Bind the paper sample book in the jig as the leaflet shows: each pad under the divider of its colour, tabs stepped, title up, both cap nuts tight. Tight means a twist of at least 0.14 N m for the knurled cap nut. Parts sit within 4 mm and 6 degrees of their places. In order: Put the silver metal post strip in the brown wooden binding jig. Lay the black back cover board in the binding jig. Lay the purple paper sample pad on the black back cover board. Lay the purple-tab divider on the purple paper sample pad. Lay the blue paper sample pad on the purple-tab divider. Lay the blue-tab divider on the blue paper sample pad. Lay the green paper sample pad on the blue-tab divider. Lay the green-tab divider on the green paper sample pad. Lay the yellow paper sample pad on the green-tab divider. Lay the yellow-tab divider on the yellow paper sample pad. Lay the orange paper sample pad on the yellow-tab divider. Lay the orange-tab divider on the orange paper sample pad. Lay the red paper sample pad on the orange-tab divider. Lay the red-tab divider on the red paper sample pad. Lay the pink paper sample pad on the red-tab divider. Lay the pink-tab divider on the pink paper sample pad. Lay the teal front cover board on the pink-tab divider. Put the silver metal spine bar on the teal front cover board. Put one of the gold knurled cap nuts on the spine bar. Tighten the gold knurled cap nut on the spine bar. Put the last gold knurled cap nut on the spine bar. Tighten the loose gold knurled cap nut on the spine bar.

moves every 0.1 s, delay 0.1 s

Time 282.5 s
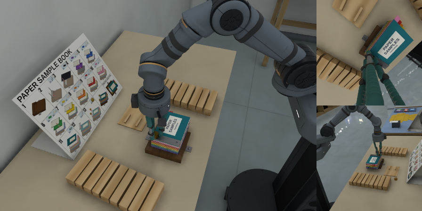C546 R497685395501600501561499579023e540572396

R500500500500536501500
R500500500501533501500
R500500500501533501504
R500500500500533501500
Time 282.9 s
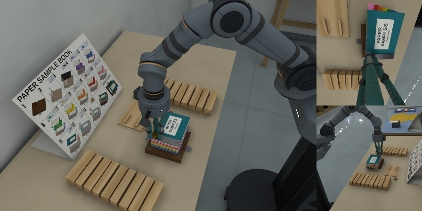C546 R497685395501600501594498535023e540572395

R500500501500533501500
R500500501500533501500
R500500500501533501500e504503494
R500500500501533501500
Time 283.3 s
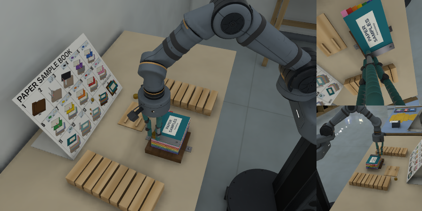C546 R497685395501600500599499486023e541573394

R500500500501533501500
R500500501500533501500
R500500501500531501500
R500500501500519501500
